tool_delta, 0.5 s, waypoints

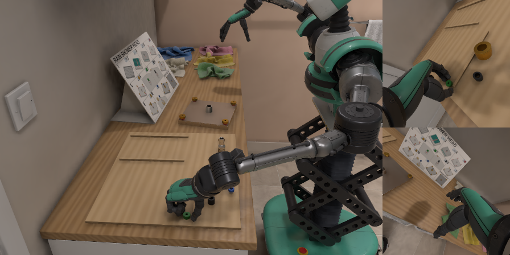R 190 386 1501, 0 100 0, -100 0 10, 96, tips 15 -12 123, 21 106 124, 4 106 125, -13 107 122, -28 104 102. L -28 601 624, -4 100 3, 82 5 -57, 25, tips 15 -26 124, 24 -66 125, 6 -67 125, -10 -40 66, -21 -39 60. Base. Camera 625, -1 49 87, 100 3 0

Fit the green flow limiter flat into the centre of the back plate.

R500500500 L501501502499500500480t499495500i500505500m500504500r500500500l500500500
